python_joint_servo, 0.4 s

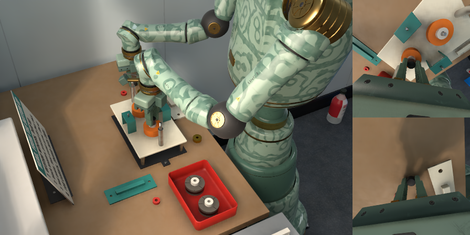R joints 19 -7 18 70 137 102 35, 429 -272 13, 0 2 -100, -99 -15 0, 21. L joints 36 10 -60 87 73 -118 59, 386 35 111, 0 0 -100, -63 -78 0, 21. Torso joints 466. Base. Camera 440 1019 1059, -9 -72 -69, -99 13 0
right.servo_j([0.338, -0.128, 0.318, 1.224, 2.394, 1.783, 0.616])
right.gripper.move(0.021)
left.servo_j([0.626, 0.178, -1.056, 1.520, 1.277, -2.057, 1.029])
left.gripper.move(0.021)
torso.move(0.466)
base.move(0.000, 0.000, 0.000)

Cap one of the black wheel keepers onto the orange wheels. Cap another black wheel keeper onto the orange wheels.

right.servo_j([0.339, -0.128, 0.319, 1.223, 2.394, 1.783, 0.616])
right.gripper.move(0.000)
left.servo_j([0.619, 0.173, -1.061, 1.491, 1.249, -2.020, 0.999])
left.gripper.move(0.000)
base.move(0.000, 0.000, -0.001)
